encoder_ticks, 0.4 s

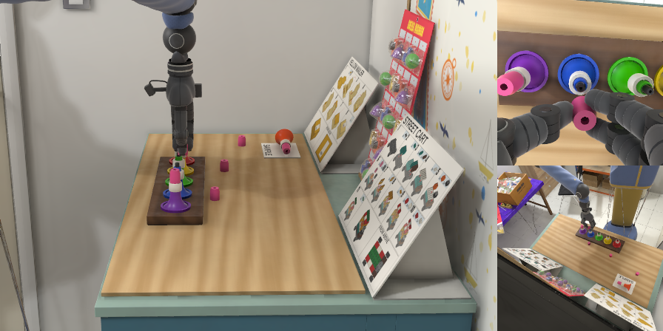R joints 105 52 -112 123 -74 1 82, 632 -277 164, 2 5 -100, 22 97 5, 9, tips 0 -17 175, 15 14 177, -15 16 178. Torso joints 780. Base. Camera 316 -2031 695, 25 92 -31, 96 -26 1
3238,2643,770,3446,1211,2063,2980,9,0,-17,175,15,14,177,-15,16,178,780,0,0,2048

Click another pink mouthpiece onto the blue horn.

3236,2644,770,3447,1212,2064,2980,0,0,6,164,15,-2,170,-15,-4,169,780,0,0,2048
